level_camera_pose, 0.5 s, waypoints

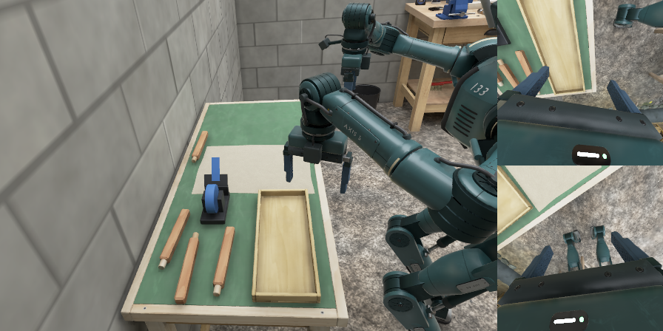R 262 408 915, 0 100 0, 35 0 94, 110. L 115 462 584, 1 100 0, 91 -1 -42, 110. Base. Camera 1467, -4 57 82, 100 7 0
R566602479500600500535500594110 L529616396501600500591499458110 B500500500

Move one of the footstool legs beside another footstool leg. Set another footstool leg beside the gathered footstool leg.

R574597457506585447555542573110 L528615396500600498590499456110
